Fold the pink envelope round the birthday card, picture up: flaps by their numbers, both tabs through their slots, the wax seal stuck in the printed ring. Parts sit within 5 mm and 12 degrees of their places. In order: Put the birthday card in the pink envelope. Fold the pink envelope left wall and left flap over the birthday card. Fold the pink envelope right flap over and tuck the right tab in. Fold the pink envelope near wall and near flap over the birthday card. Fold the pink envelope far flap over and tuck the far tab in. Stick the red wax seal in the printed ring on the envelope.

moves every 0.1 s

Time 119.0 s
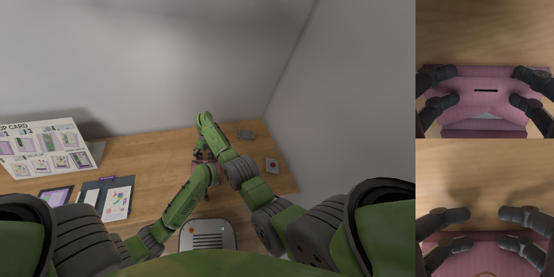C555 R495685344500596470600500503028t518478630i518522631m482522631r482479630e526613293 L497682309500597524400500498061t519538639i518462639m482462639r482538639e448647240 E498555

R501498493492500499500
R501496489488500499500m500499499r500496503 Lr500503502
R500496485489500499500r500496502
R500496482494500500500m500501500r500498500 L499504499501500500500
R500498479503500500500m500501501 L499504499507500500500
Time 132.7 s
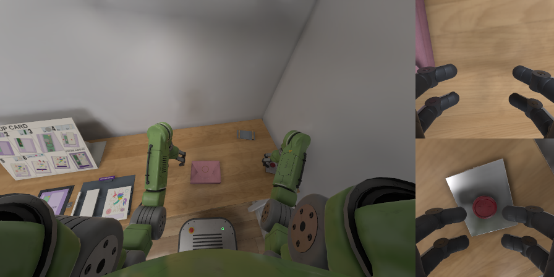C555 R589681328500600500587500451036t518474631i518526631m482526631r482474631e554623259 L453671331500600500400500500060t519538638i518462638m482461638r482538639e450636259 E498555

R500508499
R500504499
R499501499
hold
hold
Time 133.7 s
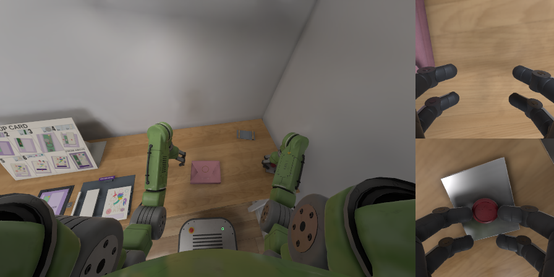C555 R589684327500600500587500451025t518480631i518521631m482520631r482480630e554624258 L453671331500600500400500500060t519538638i518462638m482461638r482538639e450636259 E498555

Rt500496500i500500499m500494499r500505500
Rm500494499r500505500
Rm500495500r500505500
Rm500495500r500505500
Rm500495500r500505500
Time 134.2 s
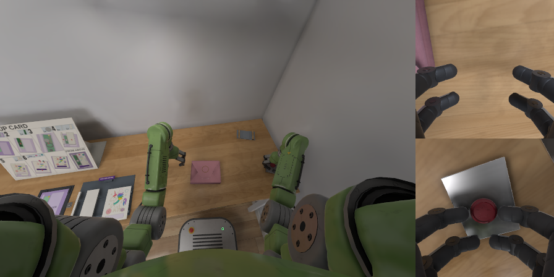C555 R589684327500600500587500451029t518476631i518521630m482511631r482487631e554624258 L453671331500600500400500500060t519538638i518462638m482461638r482538639e450636259 E498555

Rm500495500r500505500
Rm500495500r500505500
R500499499m500495500r500505500
R500498499r500505500
R500497499t500506499i500496499m500497498r500503498
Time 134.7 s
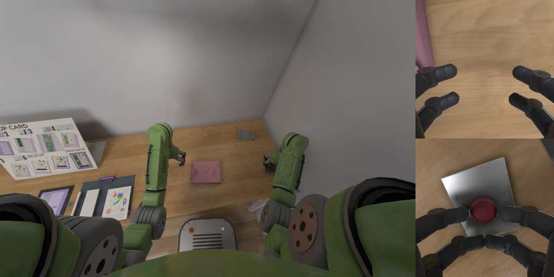C555 R589683327500600500587500451029t518477631i518521630m482506631r482493631e554624258 L453671331500600500400500500060t519538638i518462638m482461638r482538639e450636259 E498555

Rt500511497i500490496m500491494r500508494
R499497499t500508500i500496500m500498499r500503499
R499497499t500503500i500499500m500498499r500502499
R500495499t500506497i500492496m500493496r500507496
R500492499t500509495i500486493m500487492r500513492
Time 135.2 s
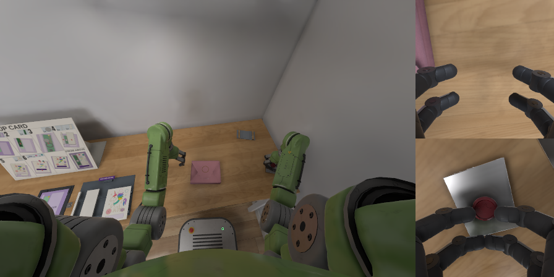C555 R589682327500600500587500451014t518485629i518515628m482505630r482494630e554624258 L453671330500600500400500500060t519538638i518462638m482461638r482538639e450636259 E498555

R500486499t500510494i500486493m500484490r500516490
R500482499t500507497i500491497r500516491
R500486499t500501504i500503506m500499501r500502501
Rt500500505i500502506m500499500r500502500
Rt500502504i500500505
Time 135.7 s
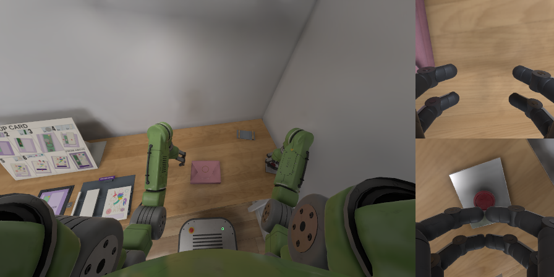C555 R589676327500600500587500451001t518492630i518509630m482506632r482494632e554621259 L453671331500600500400500500060t519538638i518462638m482461638r482538639e450636259 E498555

Rt500504501i500497502
Rt500501500i500498500
R500497499t500504497i500494496m500492495r500509495
R500490499t500503498i500496497m500493496r500507496
R499489499t500502498i500497498m500495497r500505497
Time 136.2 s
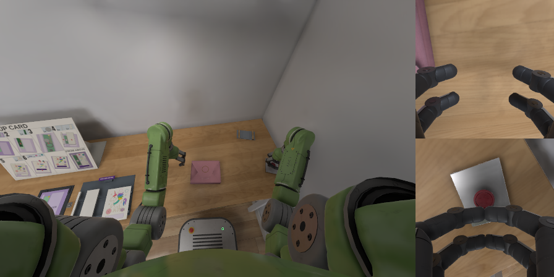C555 R589674327500600500587500451000t518494630i518507630m482506631r482494631e554621259 L453671331500600500400500500060t519538638i518462638m482461638r482538639e450636259 E498555

R499499499t500501499i500498499
R499509498r500504497
R499508499m500496497
hold
Rr500504498
hold
Rt500501499i500499499m500497498r500502498
Rt500494500i500505500m500505499r500495499
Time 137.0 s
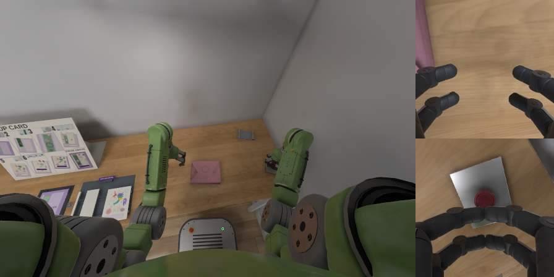C555 R588676327500600500587500451000t518494630i518507630m482506631r482494631e554621259 L453671331500600500400500500060t519538638i518462638m482461638r482538639e450636259 E498555

R500499499t500485501i500514501m500516500r500484500
Rt500481501i500518500m500521500r500479500
Rt500486501i500515500
Rm500509500r500491500
Rm500503500r500497500
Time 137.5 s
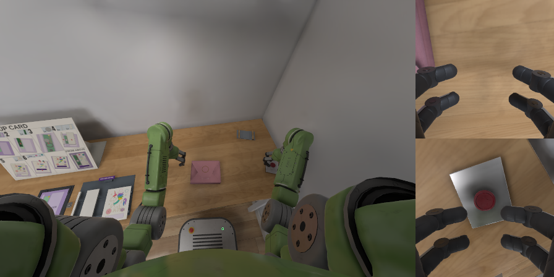C555 R588676327500600500587500451035t518474631i518525630m482527631r482473631e554621259 L453671331500600500400500500060t519538638i518462638m482461638r482538639e450636259 E498555

Ri500501500
Rt500500499m500499500r500501500
hold
Rt500501499
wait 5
R500502499
R500510499
R500516499
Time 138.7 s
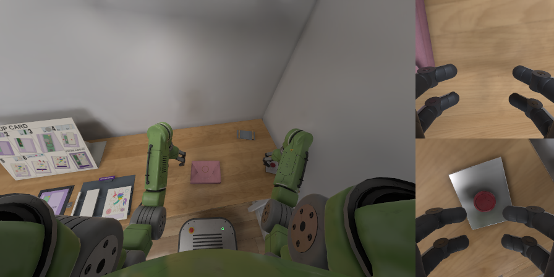C555 R588678327500600500587500451036t518474630i518526630m482526631r482474631e554622259 L453671331500600500400500500060t519538638i518462638m482461638r482538639e450636259 E498555

R500516500
R500511500
R500505499
R500501499
hold
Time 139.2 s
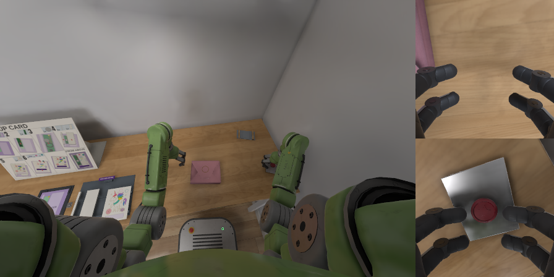C555 R589683327500600500587500451036t518474630i518526630m482526631r482474631e554624259 L453671331500600500400500500060t519538638i518462638m482461638r482538639e450636259 E498555

hold
Rt500503500i500496500m500496500r500504500
Rt500504500i500495500m500495500r500505500
R499499498t500504500i500495500m500495500r500505500
Rt500503500i500495500m500495500r500505500
Ri500495500m500495500r500505500
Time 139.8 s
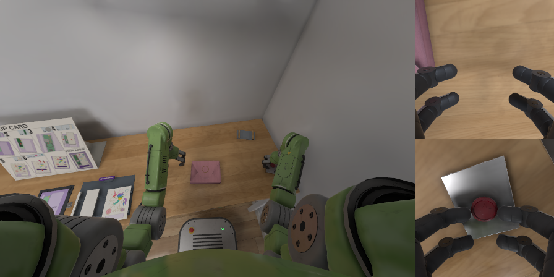C555 R588683327500600500587500451025t518479630i518520630m482520631r482480631e554624258 L453671331500600500400500500060t519538638i518462638m482461638r482538639e450636259 E498555

Rt500502500i500495500m500495500r500505500
Rt500503500i500500501m500495500r500505500
Rt500504500i500501500m500495500r500505500
Rt500499500m500495500r500505500
Rm500495500r500505500
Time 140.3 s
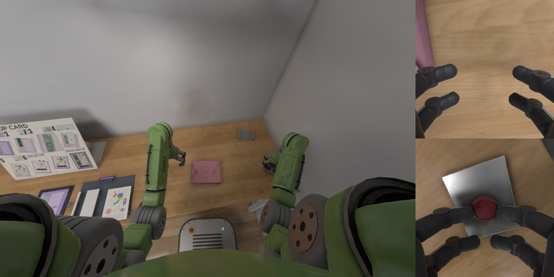C555 R588683327500600500587500451023t518481631i518520631m482513631r482487631e554624258 L453671331500600500400500500060t519538638i518462638m482461638r482538639e450636259 E498555

Rm500495500r500505500
R500500499m500495500r500505500
Rm500495500r500505500
Rm500495500r500505500
Rt500506498i500495498m500497497r500503497
Ri500494497m500496496r500503496
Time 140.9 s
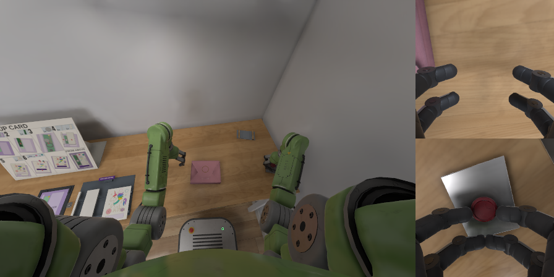C555 R588683327500600500587500451023t518481630i518519630m482506630r482494630e554624258 L453671331500600500400500500060t519538638i518462638m482461638r482538639e450636259 E498555

Rt500506499i500493498m500495497r500505497
hold
Rt500506498i500492497m500495498r500505498
Rt500507497i500491496m500494497r500506497
Ri500490495m500493496r500507496
hold
Rt500508496i500488494m500492495r500508495
hold
Rt500509495i500486493m500490494r500510494
hold
Rt500510495i500485493m500489493r500511493
Rt500511494i500484492m500488492r500512492
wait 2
R500500499
hold
R500499499
R500498499500500500500
hold
R500497499
R500497499
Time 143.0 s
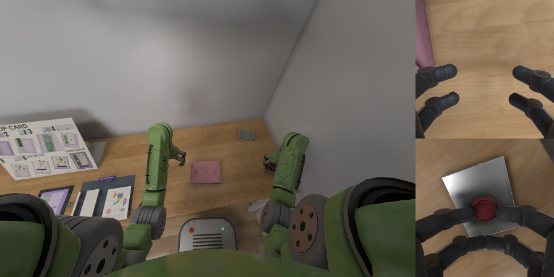C555 R588683327500600500587500451022t518482631i518520631m482506630r482494630e554624258 L453671331500600500400500500060t519538638i518462638m482461638r482538639e450636259 E498555

R500496499
R500496499i500483491r500513492
R500495499
R500493499
R499490499
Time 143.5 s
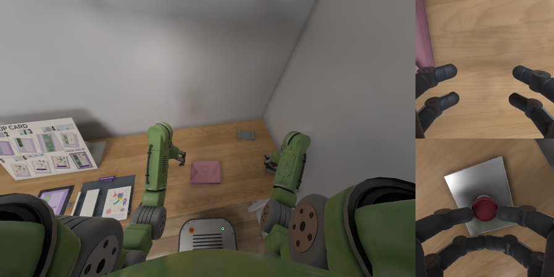C555 R589680327500600500587500451022t518482631i518520631m482506630r482494630e554623258 L453671331500600500400500500060t519538638i518462638m482461638r482538639e450636259 E498555

R499488499
R500487499
R500491499
hold
hold
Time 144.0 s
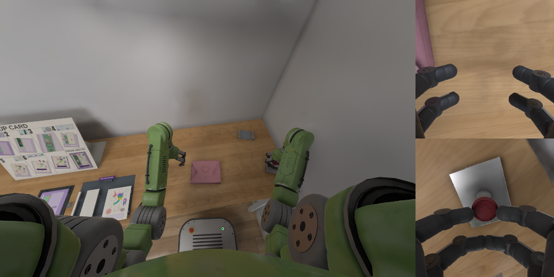C555 R589676327500600500587500451022t518482631i518520631m482506630r482494630e554621259 L453671331500600500400500500060t519538638i518462638m482461638r482538639e450636259 E498555

hold
hold
Re500505501
Re501509502
R488498498
R467494497
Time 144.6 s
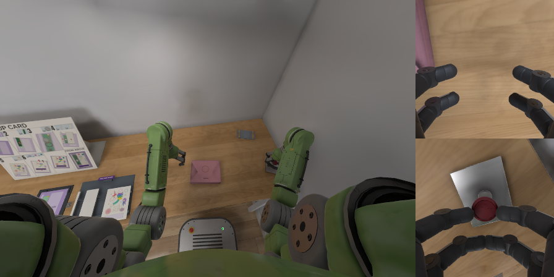C555 R587675327500600500587500451022t518482631i518520631m482506630r482494630e553623258 L453670330500600500400500500060t519538638i518462638m482461638r482538639e449635259 E498555

R451493497
R446495497
R445498498
R445499498
R446500497
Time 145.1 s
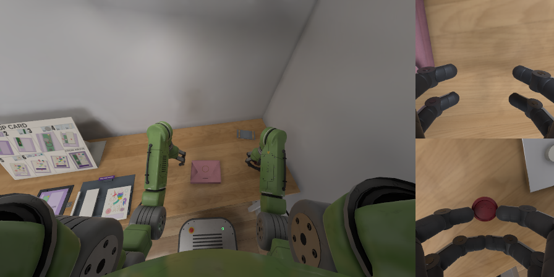C555 R559673326501600500587499451022t518482631i518520631m482506630r482494630e548624251 L453670331500600500400500500060t519538638i518462638m482461638r482538639e450635259 E498555

R446500497
R500499499500500500500i499483492
Ri499483492
Ri499483492
R500500499i499483491
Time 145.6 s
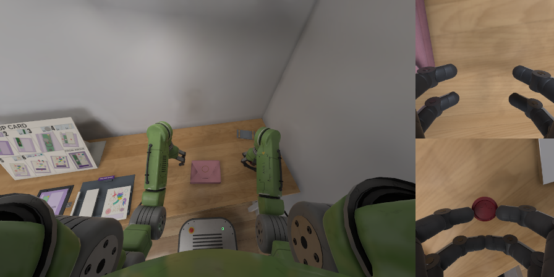C555 R557672326501600500587499451022t518482631i518519632m482506630r482494630e548624250 L453670331500600500400500500060t519538638i518462638m482461638r482538639e450635259 E498555

Ri499483491
R499500503i498483491
R494502516i498483491
R487504527500500501500i498483491
R480505528i498483491
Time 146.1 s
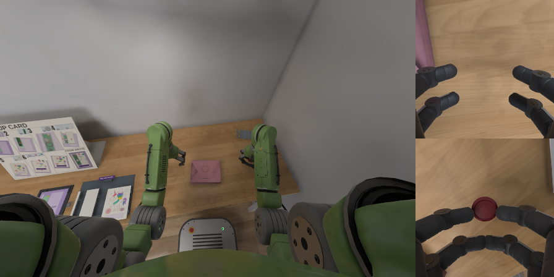C555 R554674333501600500587499451022t518482631i518519631m482506630r482494630e548624257 L453670331500600500400500500060t519538638i518462638m482461638r482538639e450635259 E498555

R474504522i498483491
R467502513i498483491
R462500505i498483491
R458500499i498483491
R457499497i498483491
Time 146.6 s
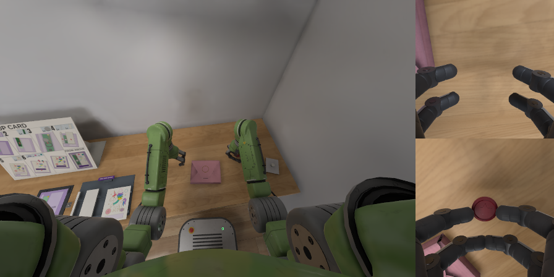C555 R536675339501600500587499451022t518482631i518519631m482506630r482494630e545625264 L453670330500600500400500500060t519538638i518462638m482461638r482538639e450635259 E498555

R459500494i498483491
R461500492i498483491
R464501487i498483491
R466501483i498483491
R467500481i498483491
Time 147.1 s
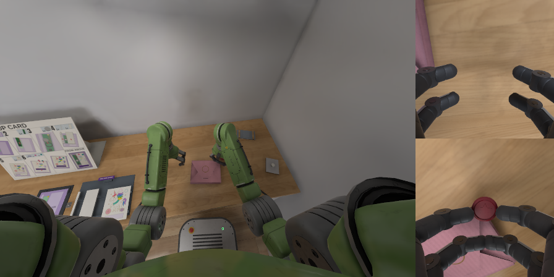C555 R515676334501600500587499451022t518482631i518519632m482506630r482494630e541627262 L453670330500600500400500500060t519538638i518462638m482461638r482538639e450635259 E498555

R468500480i498483491
R469501479i498483491
R469501479i498483491
R469501480i498483491
R472500482i498483491
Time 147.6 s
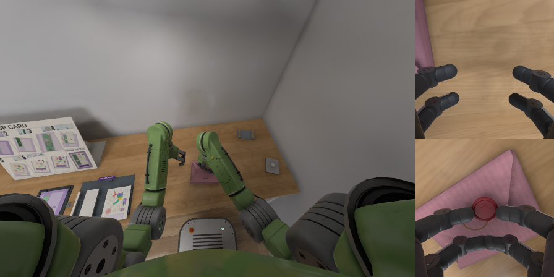C555 R498676323501600500587500451022t518482631i518519632m482506630r482494630e539628260 L453670331500600500400500500060t519538638i518462638m482461638r482538639e450635259 E498555

R483500488i498483491
Ri498483491
Ri498483491
Ri498483491
Ri498483491
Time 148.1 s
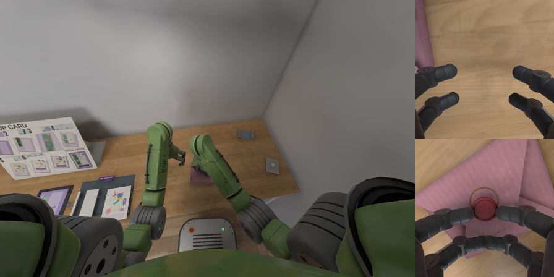C555 R493676321500600500587500451022t518482631i518519632m482506630r482494630e538629259 L453670331500600500400500500060t519538638i518462638m482461638r482538639e450635259 E498555

Ri498483491
Ri497483491
R501499500i497483491
Ri497483491
Rt501511494i497483491
Ri497483491
Ri497483491
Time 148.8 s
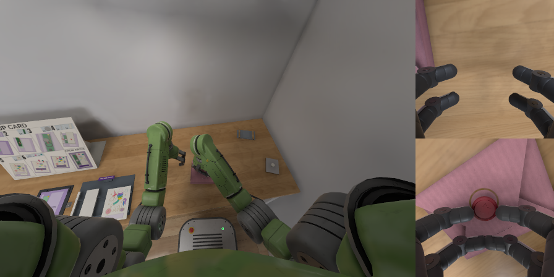C555 R494676321500600500587500451022t519482631i518519631m482506630r482494630e538628260 L453670331500600500400500500060t519538638i518462638m482461638r482538639e450635259 E498555

R500504499i497483491
R500509499i497483491
R500511499i497483491
R500510499i497483491
R500507499i497483491
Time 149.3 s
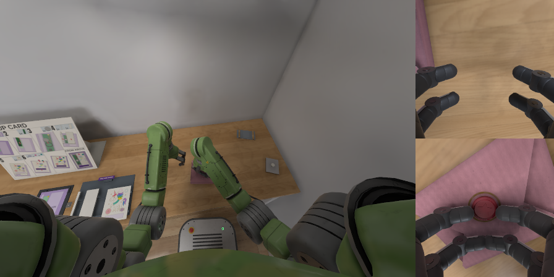C555 R494681321500600500587500451022t519482631i518519631m482506630r482494630e538630259 L453670331500600500400500500060t519538638i518462638m482461638r482538639e450635259 E498555

R500505499i497483491
R500505499i497483491
R501507499i498483491
R501508499i498483491
Ri498483492
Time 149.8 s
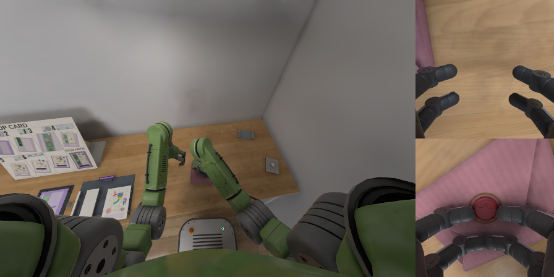C555 R493682322500600501587500451022t519482630i518521630m482506630r482494630e538631260 L453670331500600500400500500060t519538638i518462638m482461638r482538639e450635260 E498555

R501504499i498483492
R501500499i498482492
R501498499i498482492
R501497499i498482492
R501496499i498482491
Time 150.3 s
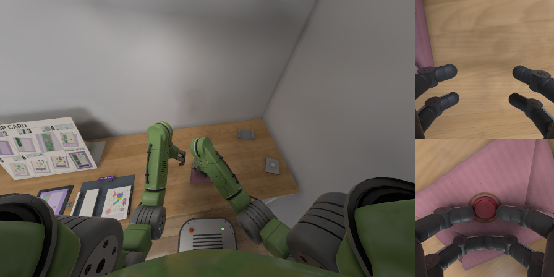C555 R494681321500600500587500451022t519482631i518520631m482506630r482494630e538631259 L453670330500600500400500500060t519538638i518462638m482461638r482538639e450635259 E498555

Ri498482491
Ri498483490
Ri498483491
Ri498483491
R500499499i498483491
R500497499i498483491
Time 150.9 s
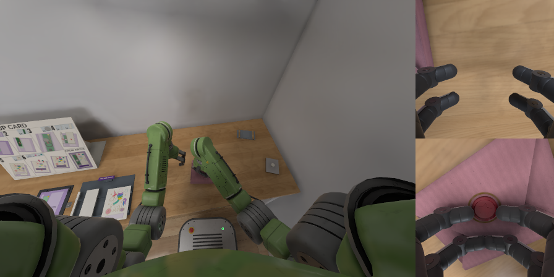C555 R494681321500600500587500451022t519482631i518520631m482506630r482494630e538630259 L453670331500600500400500500060t519538638i518462638m482461638r482538639e450635259 E498555

Ri498483491
Ri498483491
Ri498483491
Ri498483491
Ri498483491
R500501499i498483491
R500503499i498483491
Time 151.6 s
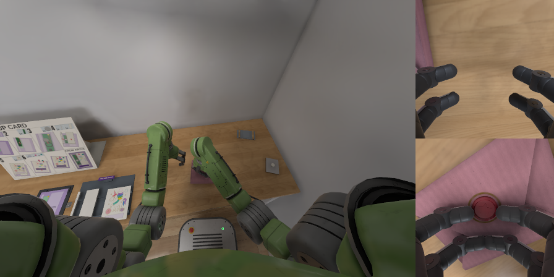C555 R494681321500600500587500451022t519482631i518520631m482506630r482494630e538630259 L453670331500600500400500500060t519538638i518462638m482461638r482538639e450635259 E498555

R501503499i498483491
Ri498483491
Ri498483491
Ri498483491
Ri499484491r500512492
Rt500505497i499492496m500494496r500506496
Rt500499500i500499500m500499500r500501500
Ri500501500m500501500r500499500
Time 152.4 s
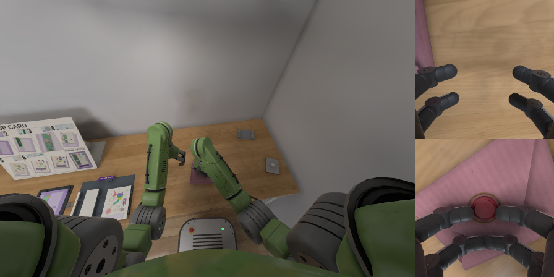C555 R494681321500600500587500451022t519482631i518519631m482506630r482494630e538631259 L453670331500600500400500500060t519538638i518462638m482461638r482538639e450635259 E498555

Rt500498500i500502500m500502500r500498500
Rt500497500i500503500m500503500r500497500
Rt500494500i500508500m500514500r500486500
R500500499t500490500i500512501m500519501r500481501
Rt500487502i500516508m500521501r500478501
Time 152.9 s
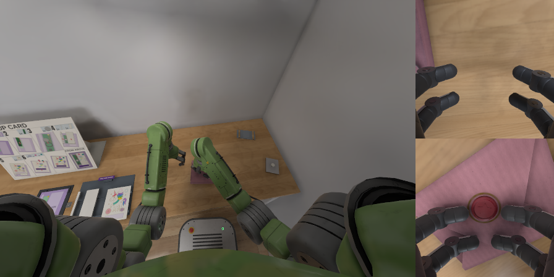C555 R494681321500600500587500451036t519475631i518527632m482518631r482482630e538631259 L453670331500600500400500500060t519538638i518462638m482461638r482538639e450635259 E498555

Rt500491501i500511506m500515501r500485501
Rt500497500i500505502r500492501
hold
Ri500505501
hold
Ri500505501
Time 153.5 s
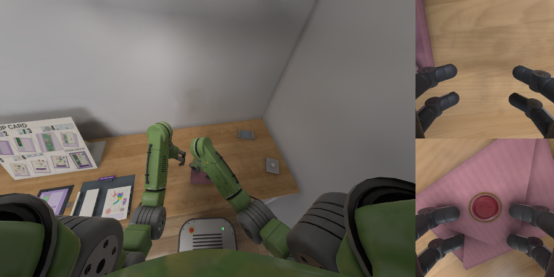C555 R494681321500600500587500451052t519467632i518535635m482533631r482468632e538630259 L453670331500600500400500500060t519538638i518462638m482461638r482538639e450635259 E498555

hold
Ri500505502
R501493499i500505502
R502482499i500505502
R509477503i500500499
R518481509i500495496
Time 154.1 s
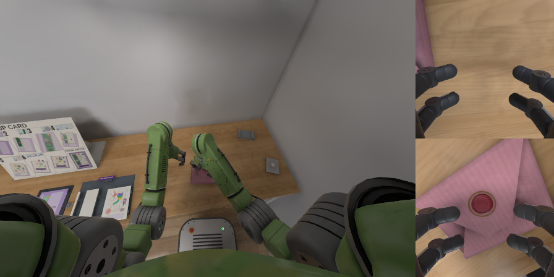C555 R496674322500600500587500451055t519467632i518538636m482533631r482468632e538628259 L453670331500600500400500500060t519538638i518462638m482461638r482538639e450635259 E498555

R529488515i500494495
R538494520
R543497523
R544497524
R544497523
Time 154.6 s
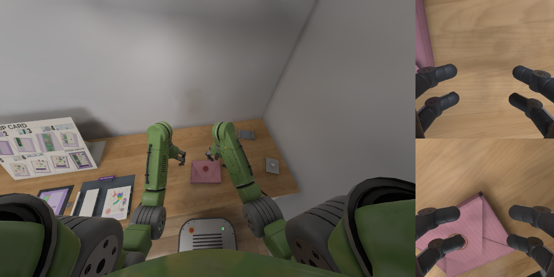C555 R517671334500600500587500451050t519467632i518533632m482533631r482468632e541625262 L453670331500600500400500500060t519538638i518462638m482461638r482538639e450635259 E498555

R543497523
R543497523
R544497523
R533498517
R515499507
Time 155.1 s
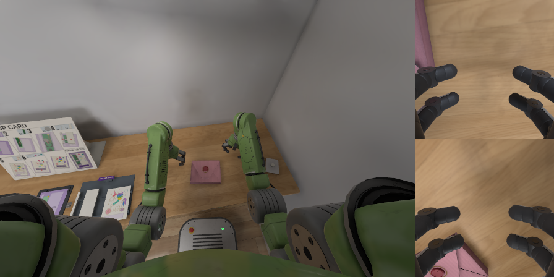C555 R537670345499600499587500451050t519467632i518533632m482533631r482468632e545623269 L453670330500600500400500500060t519538638i518462638m482461638r482538639e450635259 E498555

hold
hold
hold
hold
hold
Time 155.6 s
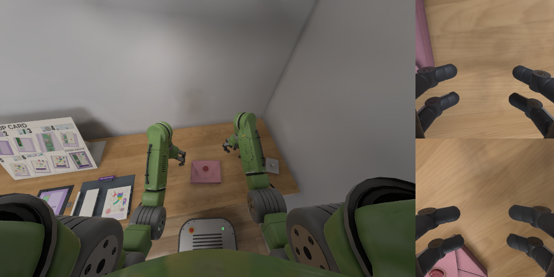C555 R537670345500600500587500451050t519467632i518533632m482533631r482468632e545623270 L453670331500600500400500500060t519538638i518462638m482461638r482538639e450635259 E498555

R499500500
hold
hold
R500499498
hold
hold
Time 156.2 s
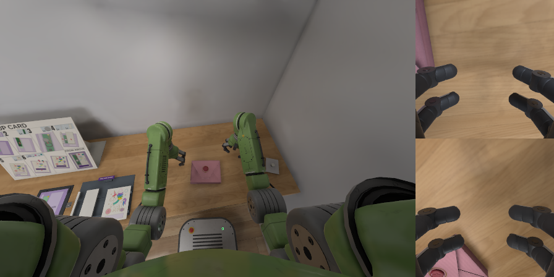C555 R537670345500600500587500451050t519467632i518533632m482533631r482468632e545623269 L453670330500600500400500500060t519538638i518462638m482461638r482538639e450635259 E498555

hold
hold
hold
hold
hold
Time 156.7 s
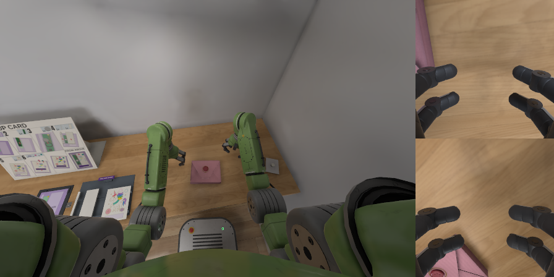C555 R537670345500600500587500451050t519467632i518533632m482533631r482468632e545623269 L453670330500600500400500500060t519538638i518462638m482461638r482538639e450635259 E498555

hold
